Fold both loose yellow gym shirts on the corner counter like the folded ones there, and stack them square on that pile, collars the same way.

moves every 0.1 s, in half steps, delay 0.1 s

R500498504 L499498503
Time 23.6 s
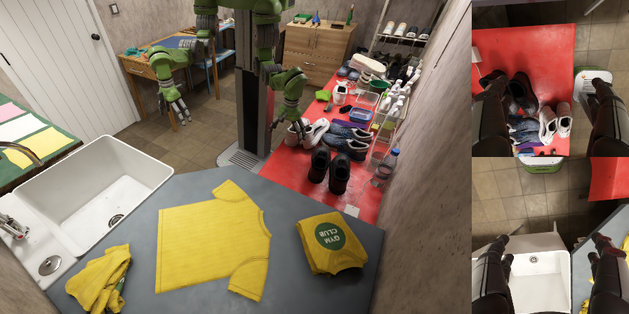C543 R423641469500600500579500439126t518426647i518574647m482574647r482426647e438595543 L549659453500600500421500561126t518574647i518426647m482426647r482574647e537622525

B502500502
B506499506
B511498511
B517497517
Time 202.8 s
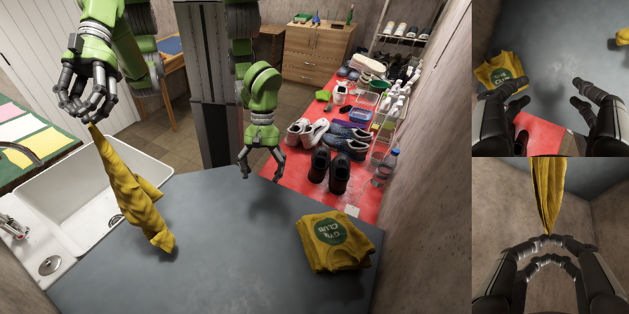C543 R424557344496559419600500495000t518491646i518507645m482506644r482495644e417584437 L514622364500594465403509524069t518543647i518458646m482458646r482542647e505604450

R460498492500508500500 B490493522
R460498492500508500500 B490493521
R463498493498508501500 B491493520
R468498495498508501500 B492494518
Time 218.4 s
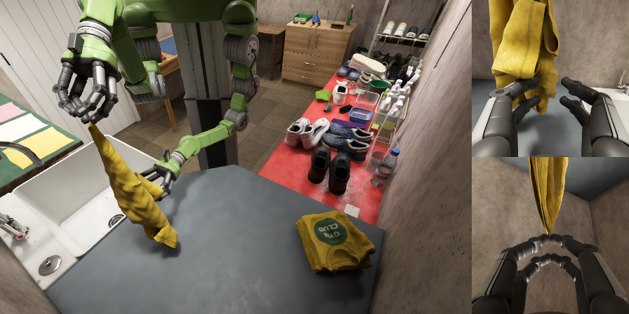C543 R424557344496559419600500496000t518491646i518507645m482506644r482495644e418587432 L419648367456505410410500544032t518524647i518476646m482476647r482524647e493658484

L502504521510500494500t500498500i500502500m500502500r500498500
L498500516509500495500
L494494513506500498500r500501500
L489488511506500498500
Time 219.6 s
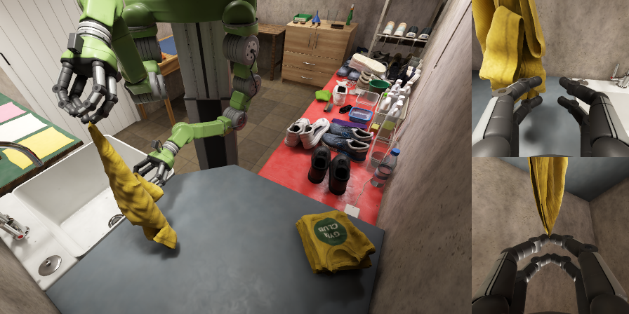C543 R424557344496559419600500495000t518491646i518507645m482506644r482495644e418587432 L414644371457517411410500544026t518521647i518479646m482479647r482521646e490655482

hold
L499500503
hold
hold
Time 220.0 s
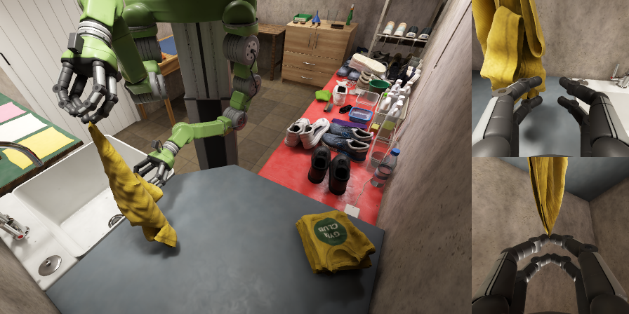C543 R424557344496559419600500495000t518491646i518507645m482506644r482495644e418587432 L414644371457517411410500544026t518521647i518479646m482479647r482521646e490655482

hold
hold
L495498491500496500500
L491498482500490500500r500501500
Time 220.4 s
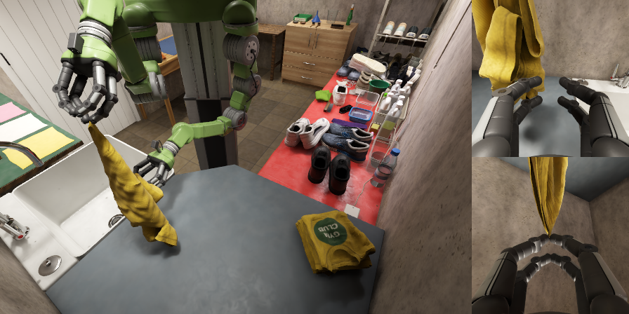C543 R424557344496559419600500495000t518491646i518507645m482506644r482495644e418587432 L414644371457517411410500543026t518521647i518479646m482479647r482521646e490655482

L489496478500488500500
L490496480500488500500
L493494481500488500500
L496492484500488500500t500501500i500499500m500499500
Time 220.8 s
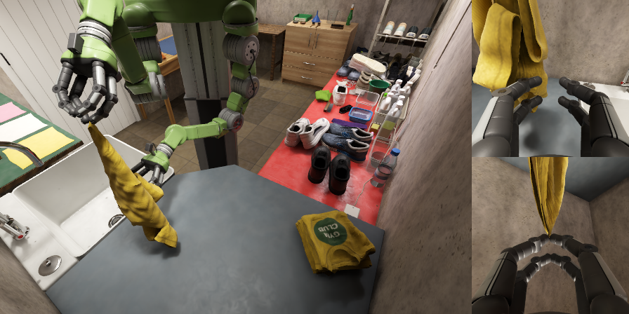C543 R424557344496559419600500495000t518491646i518507645m482506644r482495644e418587432 L412644365466517408406500534026t518521647i518479646m482479647r482522646e484654477

L501492485500488500500
L502492484500490500500r500501500
L505490485500492500500m500499500
L508490486500492500500t500501500i500499500m500499500
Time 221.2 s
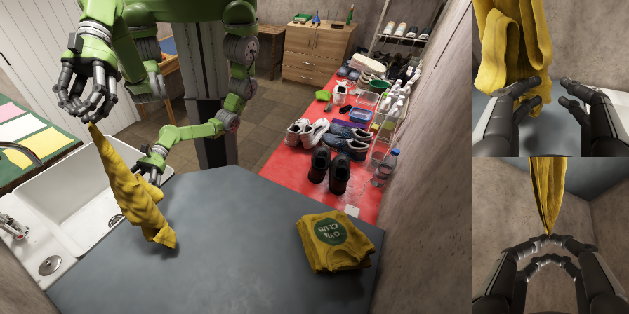C543 R424557344496559419600500495000t518491646i518507645m482506644r482495644e418587432 L412642362473517405404500528028t518522647i518478646m482478647r482522646e481653474

L508488488500492500500
L509486490500492500500
L506482493
L503482497
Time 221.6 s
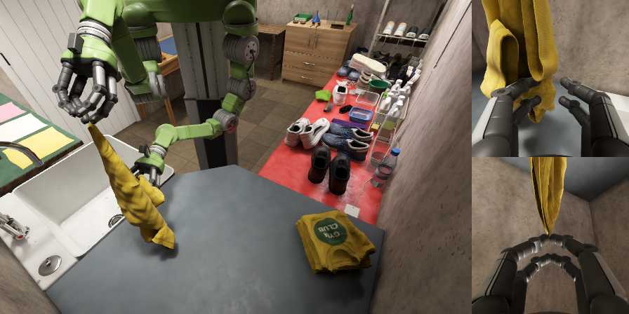C543 R424557344496559419600500495000t518491646i518507645m482506644r482495644e418587432 L414640359478517404403500522029t518523647i518477646m482477647r482523646e479652472

L500482500
L501480502
L501478502
L503478501
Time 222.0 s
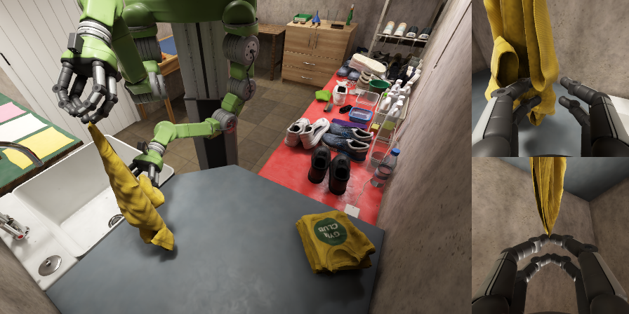C543 R424557344496559419600500495000t518491646i518507645m482506644r482495644e418587432 L414636358478518404403500522029t518523647i518477646m482477647r482523646e478651471

L501484502
hold
L501498502
hold
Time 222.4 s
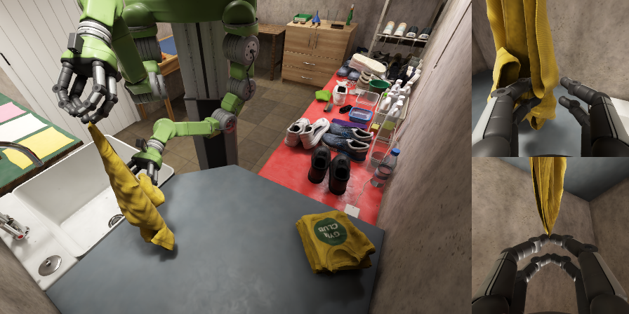C543 R424557344496559419600500495000t518491646i518507645m482506644r482495644e418587432 L414634358478518404403500522029t518523647i518477646m482477647r482523646e478650470

hold
hold
hold
hold
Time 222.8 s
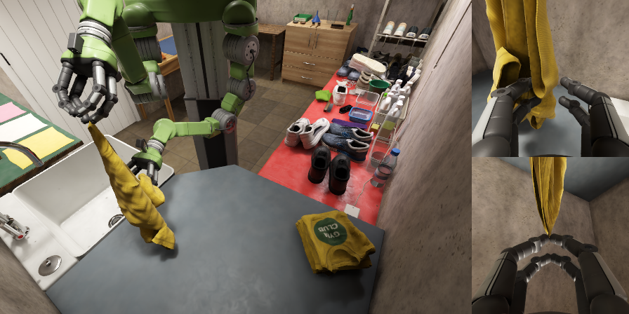C543 R424557344496559419600500495000t518491646i518507645m482506644r482495644e418587432 L414634358478518404403500522029t518523647i518477646m482477647r482523646e478650470

hold
Lt500498500i500502500m500501500r500499500
L501498502500502500500t500495499i500505499m500506499r500494499
Lt500498500i500502500m500502500r500498500
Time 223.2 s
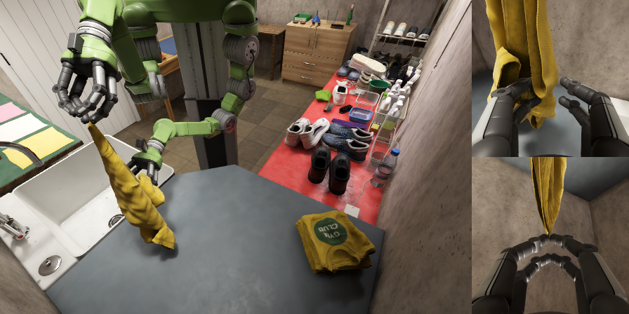C543 R424557344496559419600500495000t518491646i518507645m482506644r482495644e418587432 L414634358478518404403500523027t518522647i518478646m482478647r482522646e478650470

L503496503500502500500t500496499i500505499m500505499r500495499
L503496503500504500500t500490496i500514495m500514495r500487495
Lt500496500i500503500m500504500r500496500
L501498504498502501500t500498500i500502500m500503500r500497500
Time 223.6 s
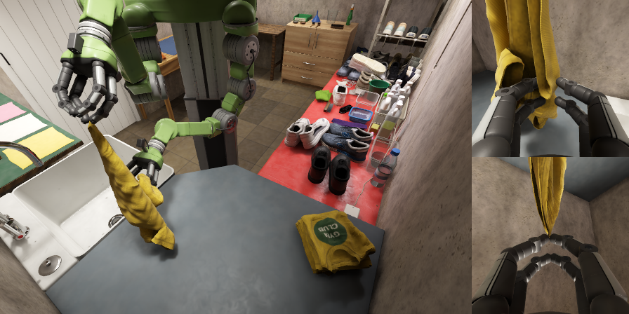C543 R424557344496559419600500495000t518491646i518507645m482506644r482495644e418587432 L415633358476518405403500525009t518513644i518488644m482488644r482512644e479650471

L501498504t500492497i500511496m500511496r500489496
L503498503500502500500t500482492i500524488m500524488r500476488
L503498503500504500500t500480490i500528484m500528484r500472484
Li500525486m500523487r500477487
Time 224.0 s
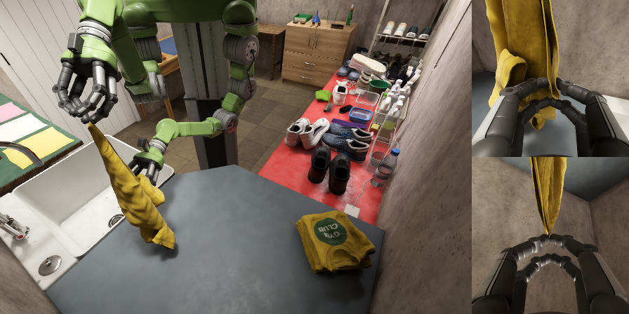C543 R424557344496559419600500495000t518491646i518507645m482506644r482495644e418587432 L415633358474517405403500526000t518509643i518492643m482495642r482505642e479651471

L501498502500502500500t500481490i500527484m500525485r500476485
L501496502t500480489i500529483m500526484r500474484
L503498503500502500500t500479489i500530482m500527483r500473484
L503498503r500473483
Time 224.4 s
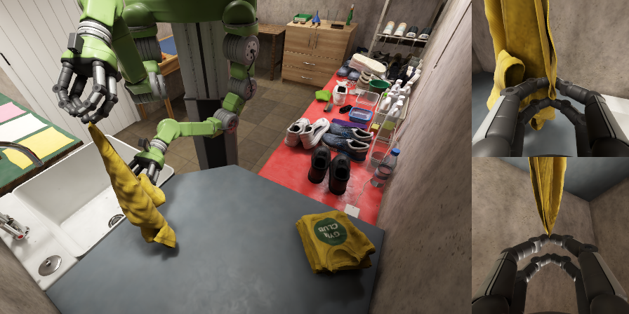C543 R424557344496559419600500495000t518491646i518507645m482506644r482495644e418587432 L415633358472517405404500528000t518508644i518492643m482495642r482505642e480651471

L503498503500502500500t500479488i500530481
Lt500478487i500531480m500528482r500472482
hold
hold
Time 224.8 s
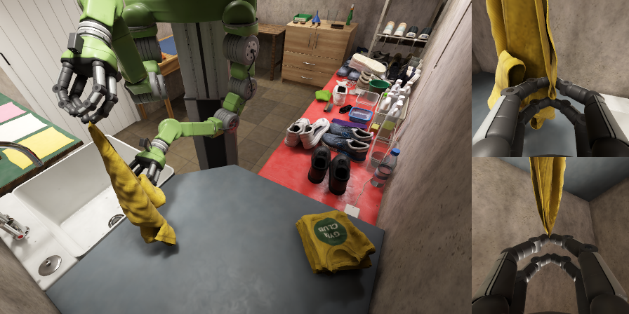C543 R424557344496559419600500495000t518491646i518507645m482506644r482495644e418587432 L416633358472517406404500529000t518508644i518492644m482495643r482505642e480651471

hold
hold
hold
hold
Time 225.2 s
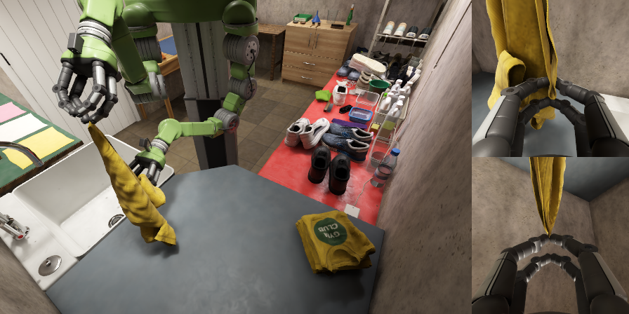C543 R424557344496559419600500495000t518491646i518507645m482506644r482495644e418587432 L416633358472517406404500529000t518508644i518492644m482495643r482505642e480651471

hold
hold
hold
R501494502 L501494502
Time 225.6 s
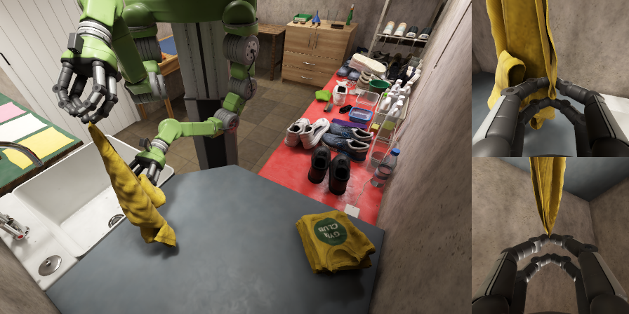C543 R424557344496559419600500495000t518491646i518507645m482506644r482495644e418587432 L416633358472517406404500529000t518508644i518492644m482495643r482505642e480651471

R501484502 L501484502e499482498
R501470504 L501468502e500466500
R500456506e498458501 L499456503e500454500
R500446506e498448501 L500448504e499446498
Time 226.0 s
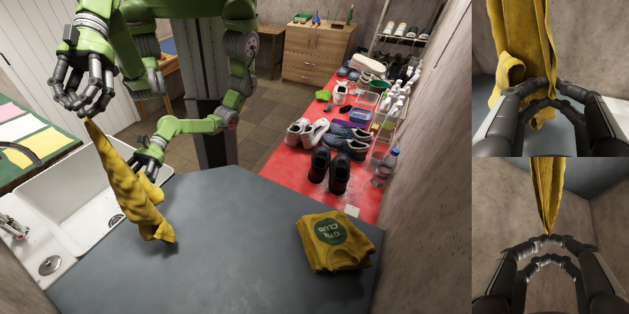C543 R424551344496559419600500496000t518491646i518507645m482506644r482495644e418581432 L415627358472517406404500529000t518508644i518492644m482495643r482505642e480645471

R501438504e499440498 L501438504e499446496
R501438502e500440496 L501438502e498450494
R501448502e499448496 L501446502e499452496
R501454502e499454498 L501454502e499454498
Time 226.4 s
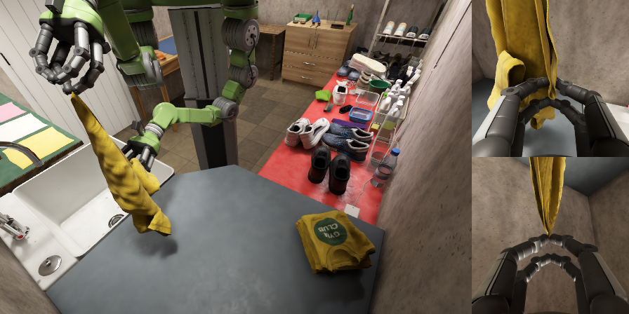C543 R424539344496559419600500495000t518491646i518507645m482506644r482495644e418571432 L415615358472517406404500529000t518508644i518492644m482495643r482505642e480636471

R501456502e499458498 L501458502e500456500
R500456504e499460498 L501458502e500456500
R500464504e500466500 L501464502e503458501
R501478504e500480500 L500478504e503472501
